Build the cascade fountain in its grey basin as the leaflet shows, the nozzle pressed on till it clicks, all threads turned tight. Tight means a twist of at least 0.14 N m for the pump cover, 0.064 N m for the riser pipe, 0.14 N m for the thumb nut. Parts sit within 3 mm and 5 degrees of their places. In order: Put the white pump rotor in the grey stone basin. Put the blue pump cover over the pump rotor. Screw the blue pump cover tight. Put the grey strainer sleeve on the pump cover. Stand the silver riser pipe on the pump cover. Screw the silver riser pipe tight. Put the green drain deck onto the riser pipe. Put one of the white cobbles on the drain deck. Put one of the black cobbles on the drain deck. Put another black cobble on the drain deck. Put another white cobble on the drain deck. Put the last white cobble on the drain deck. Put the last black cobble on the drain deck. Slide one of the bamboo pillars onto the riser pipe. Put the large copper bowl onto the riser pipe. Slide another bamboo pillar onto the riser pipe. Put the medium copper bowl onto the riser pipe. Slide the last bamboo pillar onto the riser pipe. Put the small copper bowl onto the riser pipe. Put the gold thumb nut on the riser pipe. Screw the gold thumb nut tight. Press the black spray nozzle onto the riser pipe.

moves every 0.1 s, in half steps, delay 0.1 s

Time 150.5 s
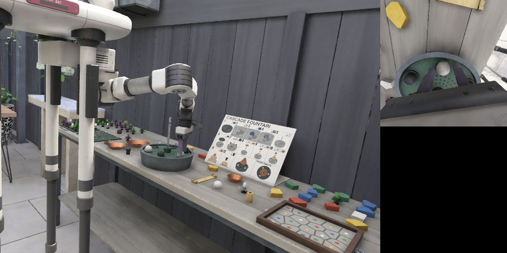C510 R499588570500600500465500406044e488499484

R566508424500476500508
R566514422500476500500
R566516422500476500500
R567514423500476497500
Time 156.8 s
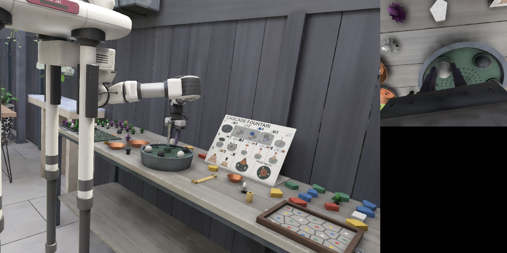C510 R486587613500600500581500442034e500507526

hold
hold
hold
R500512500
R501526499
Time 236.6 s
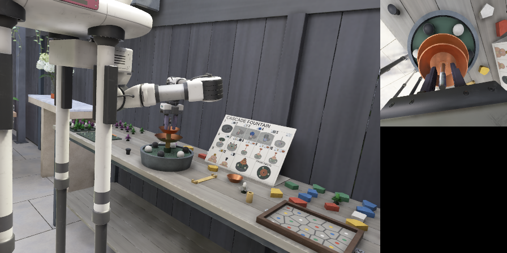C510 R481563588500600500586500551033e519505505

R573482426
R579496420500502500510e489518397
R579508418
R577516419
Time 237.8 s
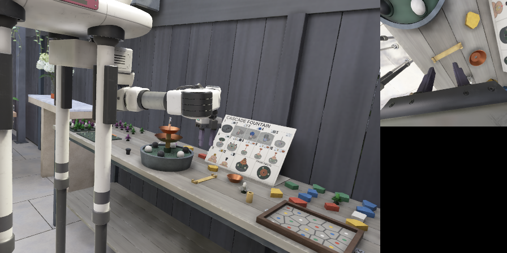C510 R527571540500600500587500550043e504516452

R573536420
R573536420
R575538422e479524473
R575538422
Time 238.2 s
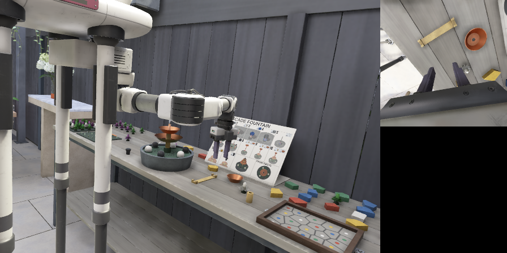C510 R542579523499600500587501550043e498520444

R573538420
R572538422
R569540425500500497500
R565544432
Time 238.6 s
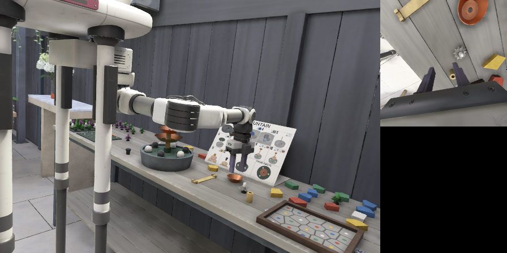C510 R557587507499600500587501550043e495525441

R546544453
R526540475
R510524490
R503508497499500499500
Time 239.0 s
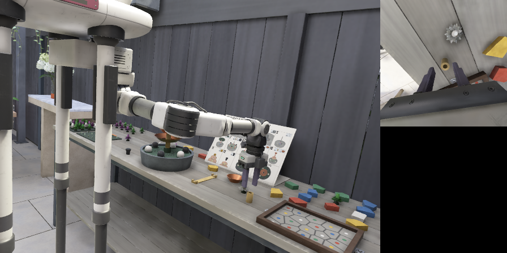C510 R567595497499600500586500550043e495529441

hold
hold
hold
R503512497
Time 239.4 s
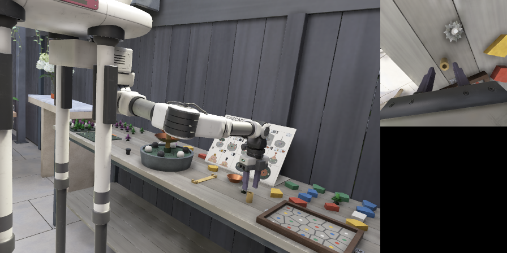C510 R567597496500600500587500550043e495529441

R506524494
R506532494
R504532496
R503532500
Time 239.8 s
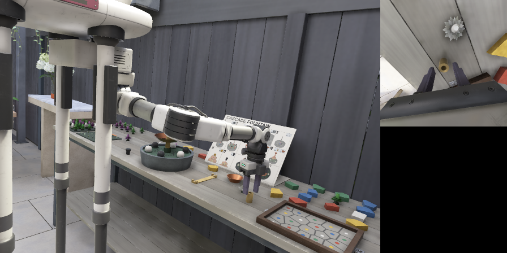C510 R568602495500600499587500550043e496531442

R500528500e501522504
R500518500
hold
hold
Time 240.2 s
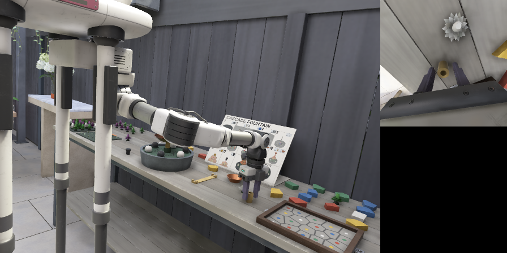C510 R569606495500600500587500550043e496535442

R499500501500498500460
R499500501500498500460
R500500500500500500460
R501498499500500500465
R500500500
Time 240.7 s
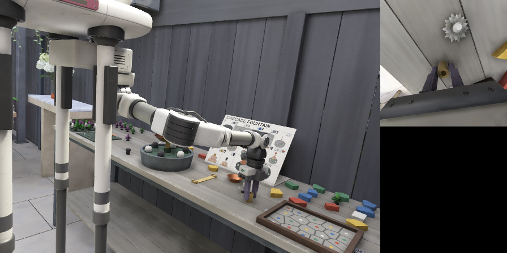C510 R569606495500600500586500551025e496535442

R500500500
hold
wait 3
R496478504
R490454510
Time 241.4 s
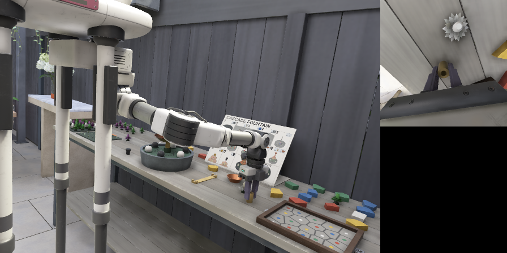C510 R569606495500600500586500551024e496535442

R474436528
R455434549
R440440564
R434448570
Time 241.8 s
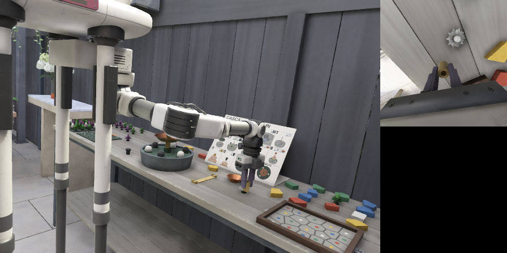C510 R563595501501600499586500551024e495529441

R431454573
R431454575e511486511
R430454574
R430454574
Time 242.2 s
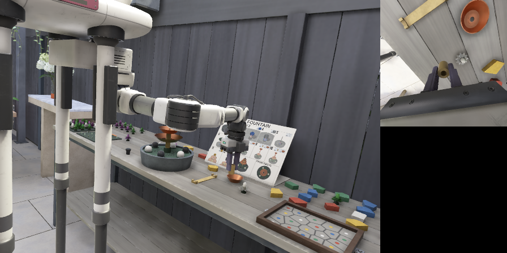C510 R551586513501600499586500551024e496524442

R431454573500500503500
R431454575
R431454575
R431454573
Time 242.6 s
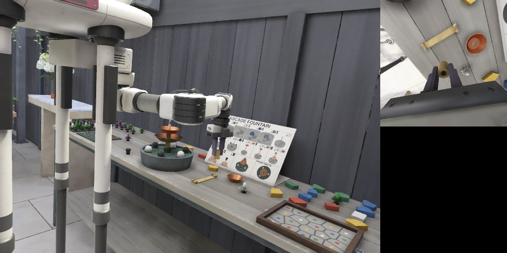C510 R535575531500600499586500551024e501519447

R431454573
R431454573
R431454573
R431454573
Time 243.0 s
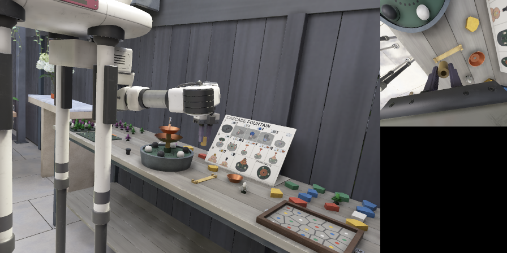C510 R520565546500600499586500551024e507512457

R432454574
R431454575e529474575
R430454574e524472582
R431454573e519464585
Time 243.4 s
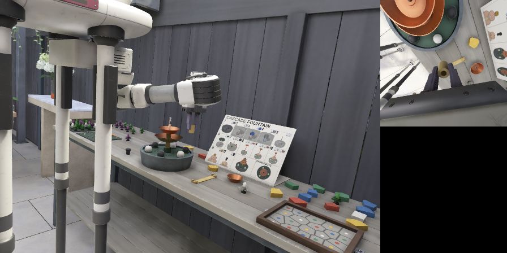C510 R506555562500600499586500551024e513506472

R432454574
R432456574
R433458571
R437466567
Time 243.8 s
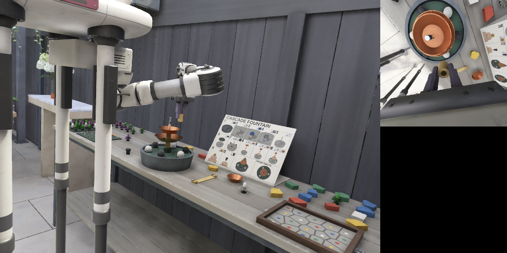C510 R493547575500600499586500551024e516497491

R453486552
R470506532
R486510514
R496506504
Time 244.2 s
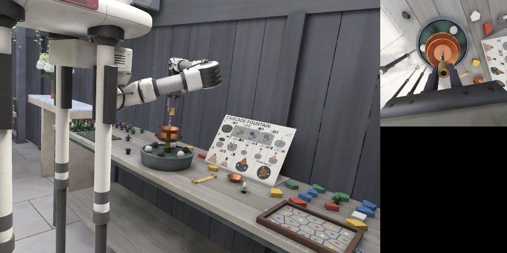C510 R482541588501600499586500551024e516493505

hold
hold
hold
R499506501
R497512503
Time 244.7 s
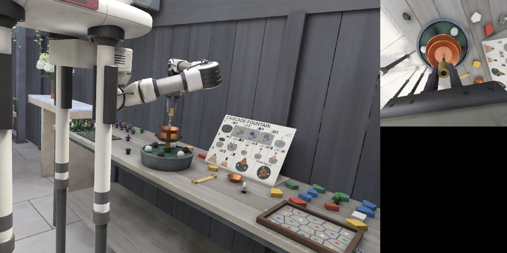C510 R481543589500600500586500551024e516493506

R497516503
R500516500
hold
hold
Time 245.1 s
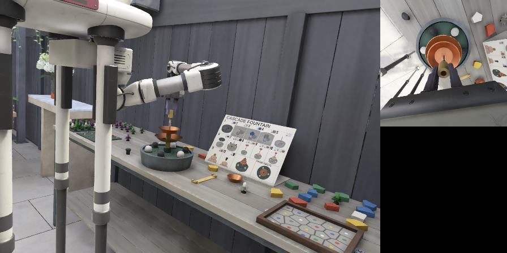C510 R480545589500600500586500551024e516494506

hold
R500520500
R500540500
R500556500
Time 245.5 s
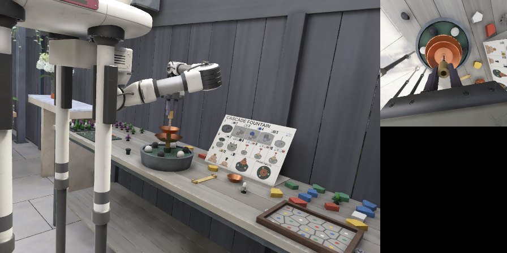C510 R480547589500600500586500551024e516495506

R500560500
R500552500
R500540500
R499528501
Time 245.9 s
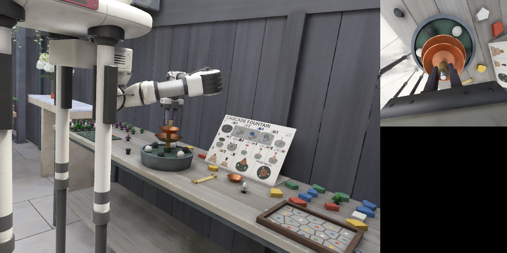C510 R480558589500600500586500551024e518500507

R500520500
R500512500
hold
hold
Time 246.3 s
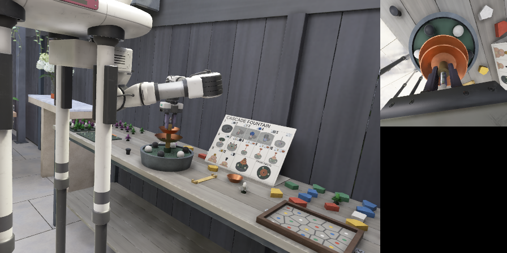C510 R480563589500600500586500551024e518502507

R500502500500500500518
hold
hold
hold
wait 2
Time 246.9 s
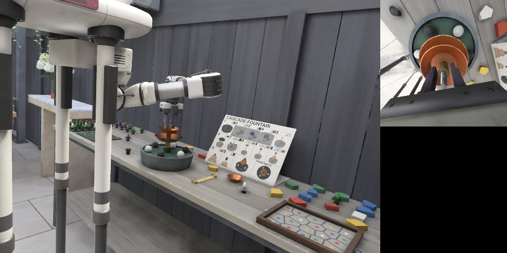C510 R480563589500600500586500551039e518502507

hold
hold
R500476500
R506456494
R527464468
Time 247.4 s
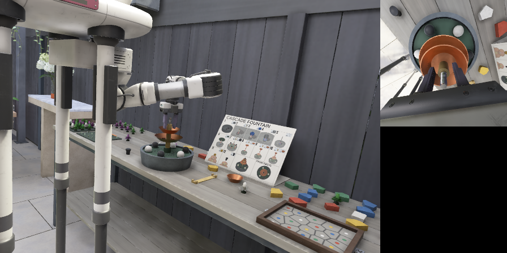C510 R480562589500600500586500551042e518501507

R550488440497500500500
R565508423497500500500
R568522417497500500540
R570530418497500497540
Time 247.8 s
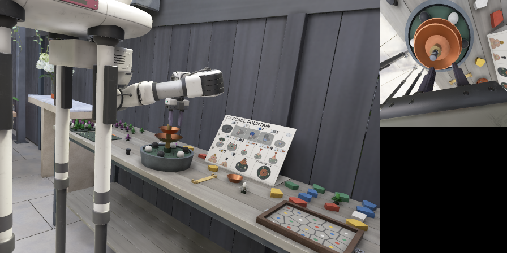C510 R489558579500600499586500551042e517501493

R572532422497500497540
R577534428499500499540
R583540436499500499529
R588546447
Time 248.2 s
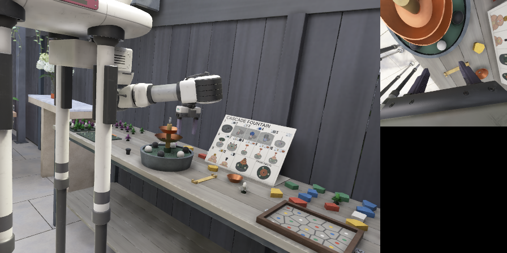C510 R504565562501600498586500551079e514506473

R591548459
R595550472
R596552479
R598552483
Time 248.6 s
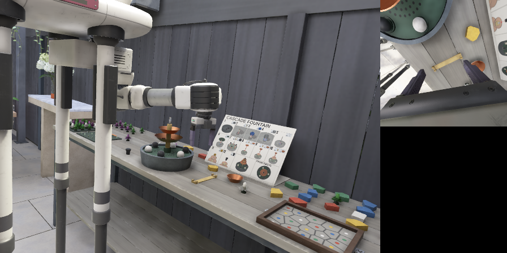C510 R523575553501600497586500551094e511512465

R599550487503500500500
R601548489
R599548490503502500500e511536520
R595550491e512538524
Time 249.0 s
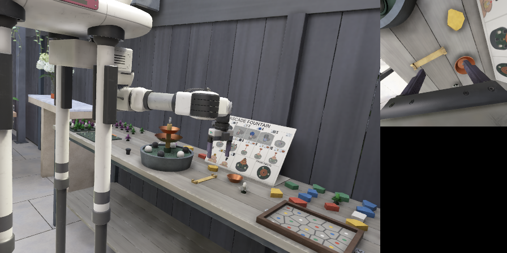C510 R544585550500600498586501551094e512519466

R586550494503500500500
R561546497
R533540499
R513524502
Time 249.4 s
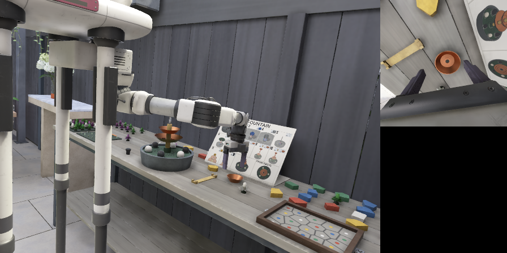C510 R561596548499600499586501550094e515526471

R504508501
hold
hold
hold
R503516500
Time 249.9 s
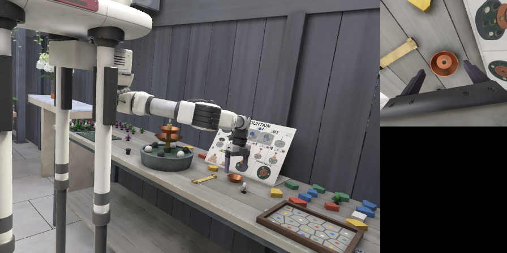C510 R563599548500600500586500551094e515528472

R506530497
R506538497
R504534499
R501522499
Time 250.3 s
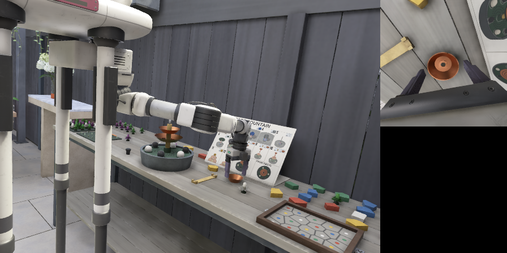C510 R564605547500600500586500551094e515530472

hold
R500500500
R500500500500500500495
hold
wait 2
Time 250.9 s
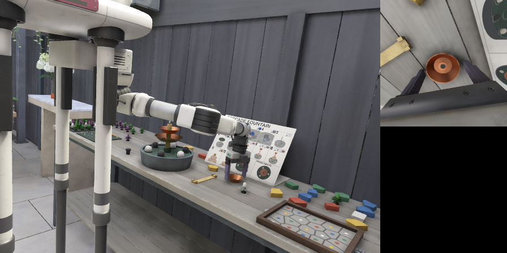C510 R564607547500600499586500551094e515531473

hold
R500500500500500500495
hold
R500500500500500500495
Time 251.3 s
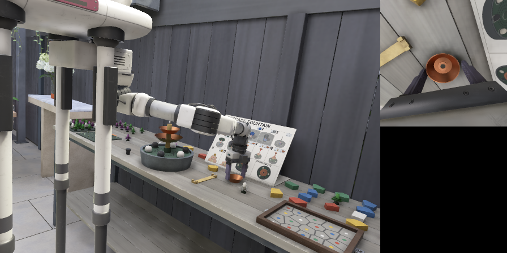C510 R564607547500600499586500551084e515531473

hold
R500500500500500500495
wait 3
R500500500500500500495
hold
hold
R499478501
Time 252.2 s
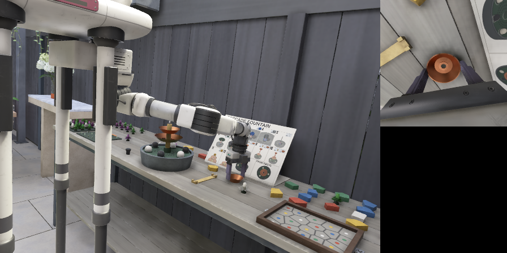C510 R564607547500600500586500551077e515531473

R494452503
R486426505
R474412511
R459408521
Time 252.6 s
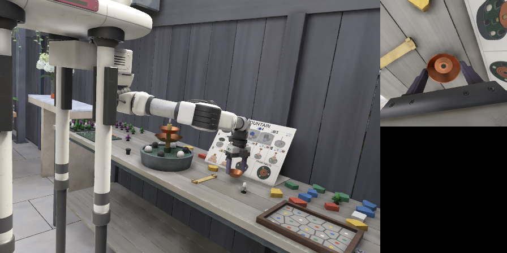C510 R562598548500600500586500551077e515527472

R444414529
R433426534
R425436537
R417444541e501476507
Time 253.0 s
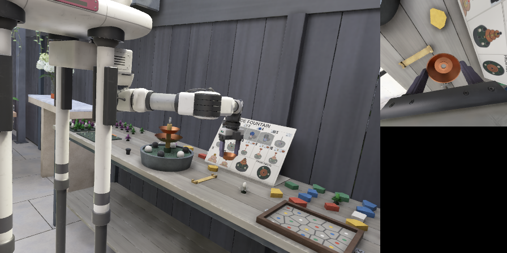C510 R552580553501600500586500551077e514517471

R416448543
R413452543
R413452543
R413452543
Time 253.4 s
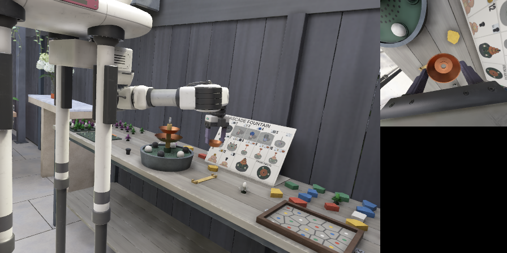C510 R534569562501600500586500551077e515511473

R415452544
R416452543
R413452543
R413452543
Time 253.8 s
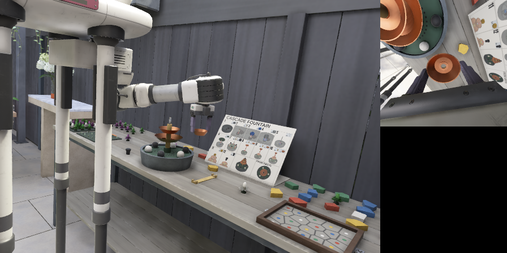C510 R516559571501600500586499550077e516504480

R413452543
R416452543
R416452543
R416456543500500503500
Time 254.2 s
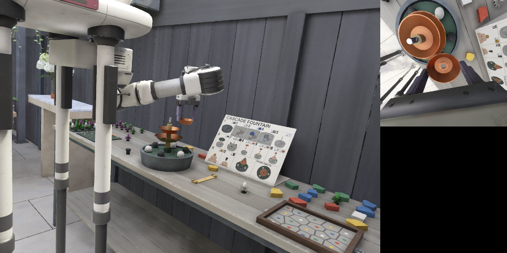C510 R500550579501600500586499551077e516497491

R420466538
R440486530
R463504519
R483510508
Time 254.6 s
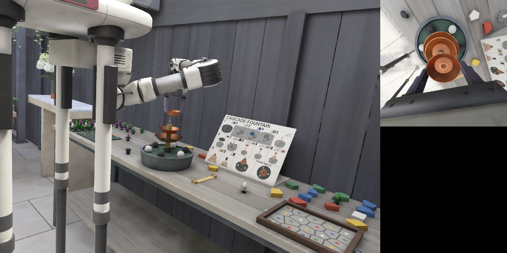C510 R482542588500600500586500551077e515491504

hold
hold
hold
hold
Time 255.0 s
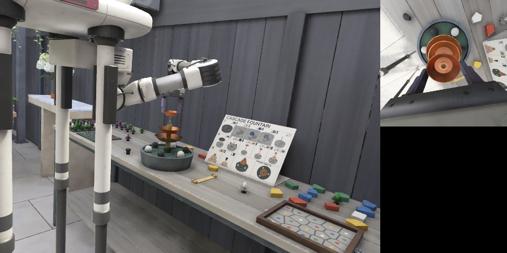C510 R480543589500600500586500551077e515491505

R500506500
R500514500
R500516500
R500514500
hold
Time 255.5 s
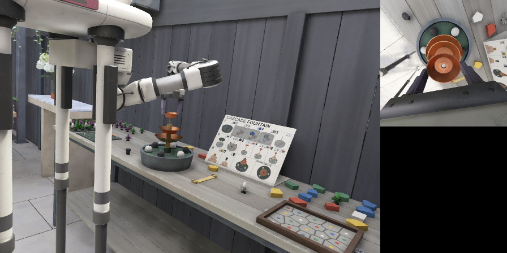C510 R480545589500600500586500551077e515492505

hold
R500500500
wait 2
R500516500
R500530500
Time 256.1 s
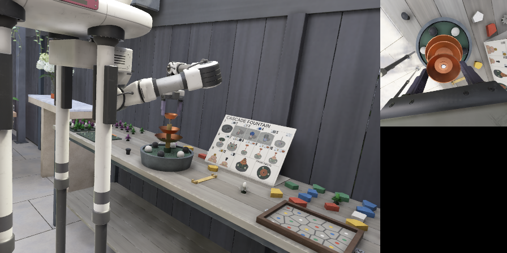C510 R480546589500600500586500550077e515492505

R500532500
R500524500
R500520500
R500516500
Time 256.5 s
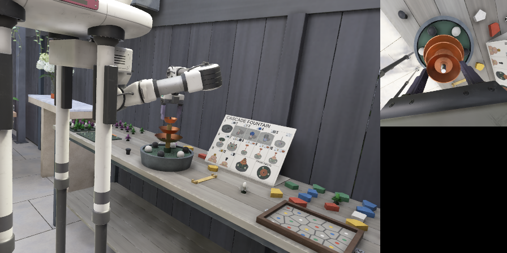C510 R480552589500600500586500551077e516495506

hold
hold
hold
R500504500500500500515
hold
